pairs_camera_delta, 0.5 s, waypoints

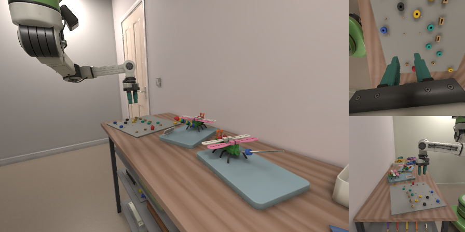R -273 -95 1051, 7 98 19, 59 -19 78, 33. Base. Camera 325, -1 -97 -23

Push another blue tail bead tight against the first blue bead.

position x=-79 y=+110 z=-9 rotation rx=-14.7 ry=+6.1 rz=-18.2 | base forward=+0 left=+0 turn_left=+0.0
